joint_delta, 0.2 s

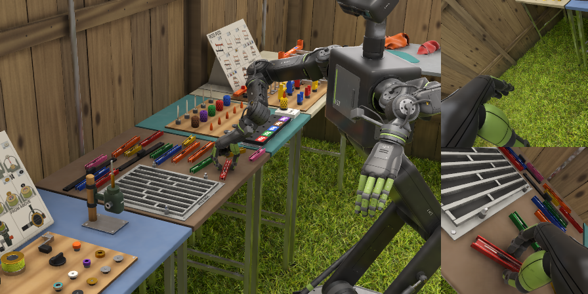R joints 58 57 -88 127 25 -88 102, 408 -235 820, 0 0 -100, 90 -44 0, 28, tips 15 25 124, 24 68 126, 6 68 125, -10 40 66, -21 39 60. L joints 48 129 -51 127 81 -55 58, 289 529 1058, 1 0 -100, -76 -65 0, 96, tips 15 12 123, 21 -106 124, 4 -106 125, -13 -107 122, -28 -104 102. Torso joints 411. Base. Camera 1011 1728 1753, -26 -88 -39, -96 28 1

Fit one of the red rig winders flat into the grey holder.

R500500500500500500500490t500505500i500495500m500495500r500500500l500500500 B500500500
